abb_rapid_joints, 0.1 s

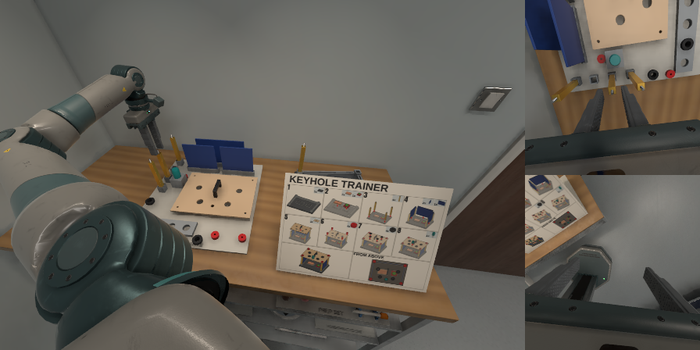R joints 131 47 -99 115 -56 97 -112, 467 -233 415, 0 0 -100, 0 -100 0, 128. L joints 108 108 -95 81 -98 102 -76, 258 838 179, 0 0 -100, -75 -66 0, 35. Torso joints 745. Base. Head 47 41. Camera 110 64 628, 51 55 -66, 74 -68 0
T_ROB_R: MoveAbsJ [130.7,47.1,-99.2,114.6,-56.3,97.5,-112.4], vmax, fine, tool0;
T_ROB_R: g_MoveTo 128.0;
T_ROB_L: MoveAbsJ [108.4,107.7,-94.9,81.3,-97.7,101.7,-75.9], vmax, fine, tool0;
T_ROB_L: g_MoveTo 35.2;
Set_torso [744.7];
Set_base [0.0,0.0,0.0];
Set_head [47.4,41.0];

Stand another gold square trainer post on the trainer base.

T_ROB_L: MoveAbsJ [107.4,108.3,-98.8,81.5,-96.6,96.7,-75.7], vmax, fine, tool0;
Set_base [0.1,0.0,0.0];
